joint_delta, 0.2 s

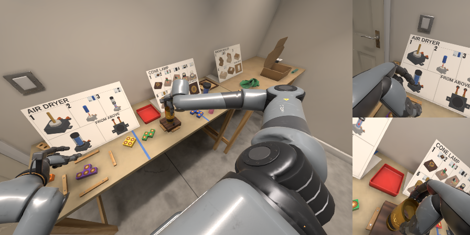R joints 40 82 -53 119 46 -59 68, 590 -305 130, 0 1 -100, 99 -16 0, 50, tips 17 12 124, 26 79 125, 6 79 125, -14 43 56. L joints -2 38 -22 136 3 -67 99, 538 177 170, 46 -56 -69, -77 -63 -1, 29, tips 16 -15 123, 26 -77 125, 6 -44 74, -13 -40 66. Torso joints 699. Base. Head -33 45. Camera 119 -45 597, 59 -39 -71, -55 -84 0

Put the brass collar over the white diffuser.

R496495497496492503502485t501528495i499486498m500486497r500500500 L499500500500500500500499t500500500i500500500m500500500r500500500 B500500500 E501500
